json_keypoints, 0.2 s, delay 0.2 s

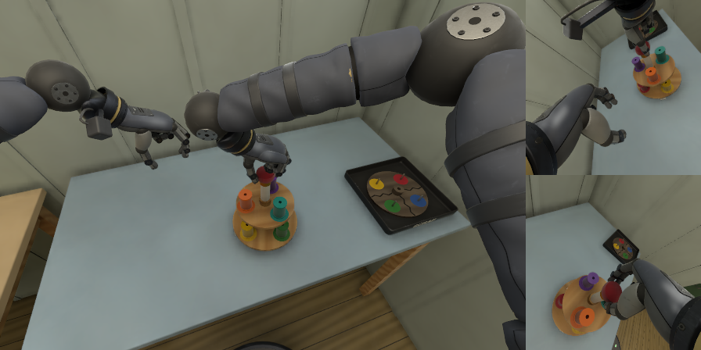R 497 -5 227, 1 0 -100, 42 -91 0, 37, tips 10 20 124, 24 71 125, 6 73 126, -10 43 56, -22 42 51. L 516 214 261, 0 1 -100, -61 79 1, 54, tips 15 -12 124, 24 -81 126, 6 -81 126, -10 -40 66, -22 -39 60. Base. Head 0 48. Camera 130 1 629, 67 0 -74, 0 -100 0
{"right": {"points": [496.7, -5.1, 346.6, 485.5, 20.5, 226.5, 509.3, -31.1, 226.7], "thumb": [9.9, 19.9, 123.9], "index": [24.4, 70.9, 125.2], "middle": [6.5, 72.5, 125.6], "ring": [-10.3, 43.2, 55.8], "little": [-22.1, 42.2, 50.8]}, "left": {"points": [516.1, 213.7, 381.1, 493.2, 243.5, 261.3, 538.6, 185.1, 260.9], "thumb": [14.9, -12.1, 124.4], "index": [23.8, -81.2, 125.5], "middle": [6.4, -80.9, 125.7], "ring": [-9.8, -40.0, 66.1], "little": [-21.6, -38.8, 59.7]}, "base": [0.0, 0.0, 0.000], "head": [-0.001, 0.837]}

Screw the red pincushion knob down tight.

{"right": {"points": [495.1, -5.4, 347.4, 489.6, 14.0, 227.4, 501.1, -25.7, 227.5], "thumb": [20.2, 40.2, 119.8], "index": [22.1, 60.1, 122.6], "middle": [6.0, 60.5, 121.9], "ring": [-10.7, 42.7, 55.6], "little": [-21.7, 42.2, 50.7]}, "left": {"points": [515.1, 213.2, 381.5, 492.3, 242.9, 261.7, 537.6, 184.6, 261.4], "thumb": [15.0, -12.1, 124.4], "index": [23.8, -81.4, 125.5], "middle": [6.3, -80.5, 125.6], "ring": [-9.9, -40.2, 65.3], "little": [-21.5, -38.7, 59.8]}}
